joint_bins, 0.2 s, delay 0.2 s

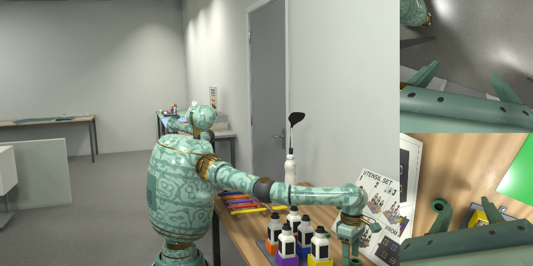R joints 82 79 -56 37 -141 115 -17, 378 -763 875, 0 0 -100, -91 -42 0, 62. L joints 108 34 75 94 40 128 5, 196 676 965, 0 0 -100, 0 100 0, 110. Torso joints 209. Base. Camera -457 -1651 1502, 34 93 -16, 94 -35 -5

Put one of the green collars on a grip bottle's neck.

126 122 127 135 130 124 126 143 128 128 128 128 128 128 128 255 128 128 128 128
